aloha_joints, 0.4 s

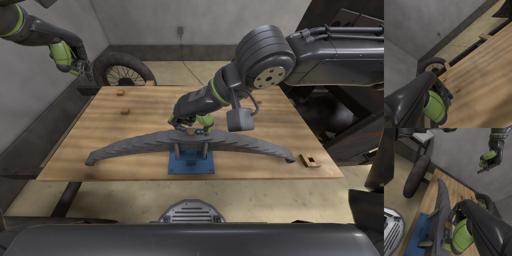R joints 113 37 -87 130 101 -57 23, 300 3 186, 0 0 -100, 27 96 0, 13, tips 17 27 106, 17 67 108, 7 43 74, -10 40 66, -22 39 59. L joints 117 67 -77 118 88 -96 51, 414 276 280, 0 0 -100, -100 -1 0, 0, tips 21 -44 80, 17 -48 124, 6 -44 74, -10 -40 66, -23 -38 60. Torso joints 306. Base. Head 0 52. Camera 96 1 467, 61 0 -79, 0 -100 0
[2.049, 1.166, -1.343, 2.060, 1.542, -1.667, 0.893, 0.00, 0.021, -0.044, 0.080, 0.017, -0.048, 0.124, 0.006, -0.044, 0.074, -0.010, -0.040, 0.066, -0.023, -0.038, 0.060, 1.966, 0.648, -1.514, 2.262, 1.768, -0.990, 0.393, 0.13, 0.017, 0.027, 0.106, 0.017, 0.067, 0.108, 0.007, 0.043, 0.074, -0.010, 0.040, 0.066, -0.022, 0.039, 0.059, 0.306, 0.000, 0.000, 0.000, -0.004, 0.908]

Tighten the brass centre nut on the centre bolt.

[2.049, 1.166, -1.344, 2.060, 1.542, -1.667, 0.892, 0.00, 0.021, -0.044, 0.080, 0.017, -0.048, 0.124, 0.006, -0.043, 0.075, -0.010, -0.040, 0.066, -0.022, -0.038, 0.060, 1.709, 0.528, -1.329, 1.973, 2.171, -1.263, -0.599, 0.13, 0.017, 0.027, 0.106, 0.017, 0.067, 0.108, 0.007, 0.043, 0.075, -0.010, 0.041, 0.065, -0.021, 0.039, 0.059, 0.306, 0.000, 0.000, 0.000, -0.004, 0.908]
